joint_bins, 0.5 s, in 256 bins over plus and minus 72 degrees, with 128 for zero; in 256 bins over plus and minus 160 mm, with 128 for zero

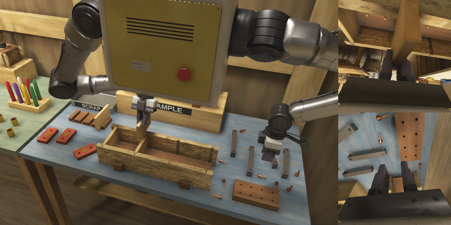R joints 46 78 -122 136 17 -56 -4, 129 -345 188, 1 0 -100, -100 -1 -1, 27. L joints 8 40 -61 128 49 -104 71, 157 159 190, -43 1 -90, -1 -100 0, 12. Torso joints 632. Base. Camera -639 -188 888, 77 22 -60, 30 -95 2

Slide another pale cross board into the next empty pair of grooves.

128 128 128 128 128 128 128 73 144 101 94 120 124 131 160 1 128 128 128 128
